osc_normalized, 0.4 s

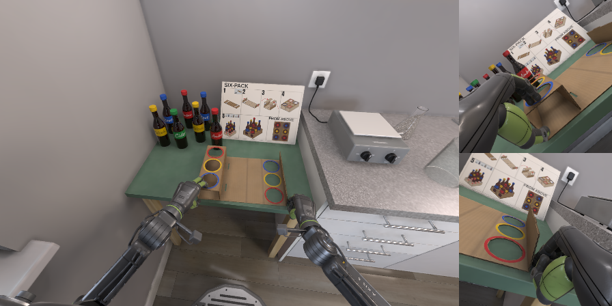R 458 -191 9, 52 18 -83, 85 -18 49, 0, tips 21 44 80, 17 50 125, 6 43 75, -10 40 66, -22 39 60. L 430 151 68, 56 -15 -82, -79 22 -58, 45, tips 15 -17 124, 24 -76 125, 6 -77 125, -10 -40 66, -21 -39 60. Base. Head 6 45. Camera 98 7 626, 71 8 -70, 11 -99 0

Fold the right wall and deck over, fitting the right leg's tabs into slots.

[0.001, 0.000, 0.038, 0.376, 0.003, 0.000, 1.00, 0.000, 0.000, 0.000, 0.002, -0.012, -0.004, 0.000, 0.000, 0.000, 0.000, 0.000, 0.000, 0.000, 0.000, 0.000, 0.002, -0.002, 0.005, 0.007, -0.003, -0.007, 0.39, 0.000, 0.000, 0.000, 0.000, 0.000, 0.000, 0.000, 0.000, 0.000, 0.000, 0.000, 0.000, 0.000, 0.000, 0.000, 0.000, 0.000, 0.001, 0.000, 0.000]
